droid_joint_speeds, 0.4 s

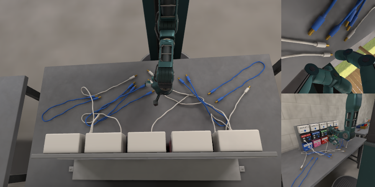R joints 6 -3 105 1 -101 136, 287 -85 832, -49 -39 -78, -61 -49 63, 35, tips 0 29 107, 20 12 152, -21 12 152. Torso joints 745. Base. Camera 685 -52 1799, -33 -10 -94, 2 99 -11

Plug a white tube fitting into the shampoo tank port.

[0.00, 0.00, -0.05, 0.00, 0.05, 0.00, 0.77, 0.000, 0.000, 0.000, 0.000, 0.000, 0.000, 0.000, 0.000, 0.000, 0.000, 0.000, 0.000, 0.000]
